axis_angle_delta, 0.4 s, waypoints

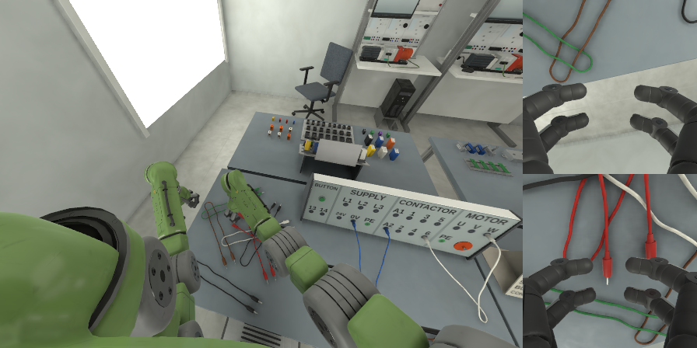R 461 219 887, 0 0 -100, -89 45 0, 32, tips 19 -24 131, 18 24 131, -18 23 131, -18 -24 131. L 372 422 975, 0 0 -100, -97 26 0, 46, tips 18 31 130, 18 -31 131, -18 -31 131, -18 31 131. Base. Head 14 50. Camera 108 21 1655, 62 16 -77, 25 -97 0

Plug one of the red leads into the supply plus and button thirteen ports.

right position: -0.2 -0.9 -3.4; rotation: -0.04 0.05 -1.00 1.0; gripper: 2.3; thumb: 0.0 0.3 -0.1; index: 0.0 -0.8 -0.2; middle: 0.0 -0.7 -0.2; ring: 0.0 0.8 -0.2
left position: 0.0 0.1 0.0; rotation: 1.00 0.06 0.04 0.1; gripper: 4.7; thumb: 0.0 0.0 0.0; index: 0.0 0.0 0.0; middle: 0.0 0.0 0.0; ring: 0.0 0.1 0.0
base: 0.0 0.0 0.0
